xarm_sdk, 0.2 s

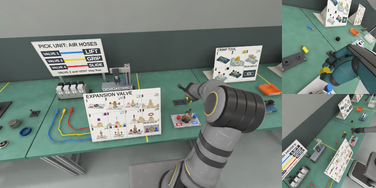R 483 -213 152, 20 8 -98, 37 -93 0, 10, tips 11 27 104, 19 49 105, 4 51 105. Base. Camera 17 150 737, 69 -8 -72, -11 -99 0
arm.set_servo_cartesian([483.3, -213.1, 152.1, -179.9, -12.2, 21.4])
arm.set_gripper_position(110)
arm.move_thumb(11.2, 26.7, 104.0)
arm.move_index(18.8, 48.7, 104.9)
arm.move_middle(3.5, 50.8, 105.1)
base.move(0.0, 0.0, 0.0)

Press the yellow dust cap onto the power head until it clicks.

arm.set_servo_cartesian([483.3, -213.3, 152.0, -179.8, -12.1, 21.4])
arm.set_gripper_position(0)
arm.move_thumb(15.2, 45.7, 97.0)
arm.move_index(16.9, 34.2, 98.4)
arm.move_middle(3.9, 44.5, 102.5)
base.move(-35.4, 9.3, 0.0)
